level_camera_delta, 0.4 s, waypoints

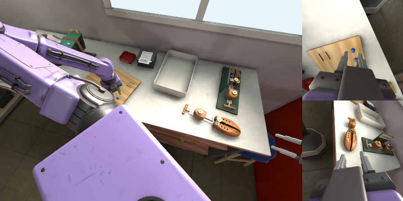R 546 566 104, -61 56 56, 25 -54 81, 45. L -204 622 388, 0 100 0, -86 0 -51, 30. Base. Head 48 61. Camera 702, 0 88 48, 100 0 0

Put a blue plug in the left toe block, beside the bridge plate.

R500500500 L500545499 B500500500 E500500
